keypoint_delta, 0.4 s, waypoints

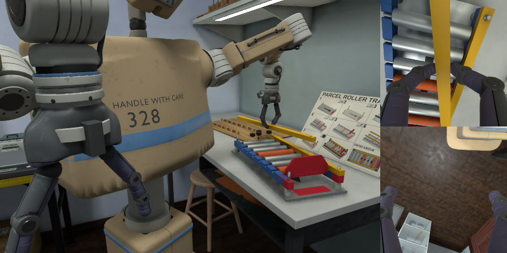R -115 183 250, 0 100 0, 67 0 74, 126, tips 0 -74 146, 0 74 147. L 340 280 1096, 0 100 0, 90 0 44, 13, tips 0 14 145, 0 -15 146. Base. Camera 428, -1 24 97, 100 3 0

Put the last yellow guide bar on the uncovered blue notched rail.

R501500502499499498499500498i500500500 L500500500489499495512499506t500474485i500538476 B516484502
